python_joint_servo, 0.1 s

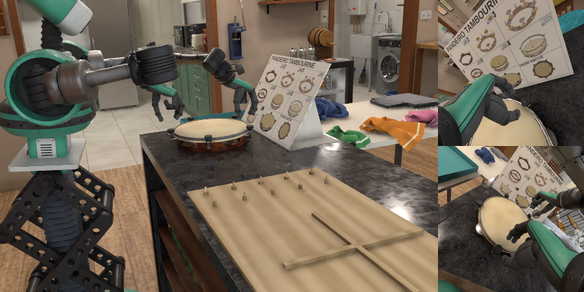R joints 104 17 -93 125 58 -93 102, 359 69 110, 4 0 -100, 99 11 4, 37, tips 15 20 124, 24 72 125, 6 73 125, -10 40 66, -21 40 59. L joints 96 13 -89 74 52 -89 88, 620 23 104, 4 1 -100, -89 -46 -4, 38, tips 15 -20 125, 23 -73 125, 6 -73 125, -10 -41 65, -22 -40 59. Torso joints 281. Base. Camera 258 -1365 444, 18 94 -30, 98 -20 -6
right.servo_j([1.819, 0.301, -1.621, 2.188, 1.020, -1.623, 1.776])
right.gripper.move(0.037)
right.move_thumb(0.015, 0.020, 0.124)
right.move_index(0.024, 0.072, 0.125)
right.move_middle(0.006, 0.073, 0.125)
right.move_ring(-0.010, 0.040, 0.066)
right.move_little(-0.021, 0.040, 0.059)
left.servo_j([1.680, 0.228, -1.561, 1.283, 0.907, -1.553, 1.532])
left.gripper.move(0.038)
left.move_thumb(0.015, -0.020, 0.125)
left.move_index(0.023, -0.073, 0.125)
left.move_middle(0.006, -0.073, 0.125)
left.move_ring(-0.010, -0.041, 0.065)
left.move_little(-0.022, -0.040, 0.059)
torso.move(0.281)
base.move(0.000, 0.000, 0.000)

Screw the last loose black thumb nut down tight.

right.servo_j([1.852, 0.458, -1.605, 2.257, 1.065, -1.601, 1.714])
right.move_thumb(0.015, 0.020, 0.125)
right.move_little(-0.022, 0.040, 0.058)
left.servo_j([1.695, 0.365, -1.538, 1.471, 0.929, -1.587, 1.526])
left.move_thumb(0.014, -0.020, 0.125)
left.move_index(0.023, -0.073, 0.126)
